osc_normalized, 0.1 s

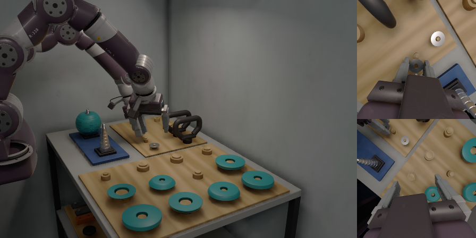R 486 -180 174, 27 32 -91, 76 -64 0, 94. L 570 76 52, 18 -24 -95, -76 -65 2, 38. Base. Camera 16 -1146 579, 48 81 -33, 86 -51 1

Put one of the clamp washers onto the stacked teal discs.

[0.000, 0.000, 0.000, 0.000, 0.000, 0.000, -1.00, -0.002, -0.002, 0.009, 0.042, 0.024, -0.001, 0.36, 0.000, 0.000, 0.000]
